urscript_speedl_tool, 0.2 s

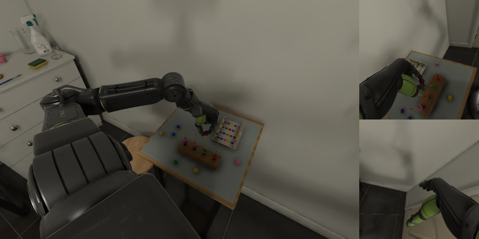R 513 241 -12, 0 100 0, 78 0 62, 96, tips 15 -12 123, 21 106 124, 4 106 125, -13 107 122, -28 104 102. L 96 471 399, 6 99 -14, -91 0 -41, 5, tips 15 -32 124, 16 -59 125, 7 -45 63, -10 -43 56, -22 -42 51. Base. Head 51 46. Camera 635, 0 72 70, 100 0 0

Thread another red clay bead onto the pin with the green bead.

speedl(in_tool([0.000, 0.000, 0.000, 0.00, 0.00, 0.00]), a=5) # right
rq_move(0) # right
set_thumb([0.000, 0.000, 0.000]) # right
set_index([0.000, 0.000, 0.000]) # right
set_middle([0.000, 0.000, 0.000]) # right
set_ring([0.000, 0.000, 0.000]) # right
set_little([0.000, 0.000, 0.000]) # right
speedl(in_tool([0.007, -0.001, 0.005, 0.00, 0.00, 0.00]), a=5) # left
rq_move(255) # left
set_thumb([0.000, 0.000, 0.000]) # left
set_index([0.000, 0.000, 0.000]) # left
set_middle([0.000, 0.000, 0.000]) # left
set_ring([0.000, 0.000, 0.000]) # left
set_little([0.000, 0.000, 0.000]) # left
set_base([0.000, 0.000, 0.00])
set_head([0.00, 0.00])
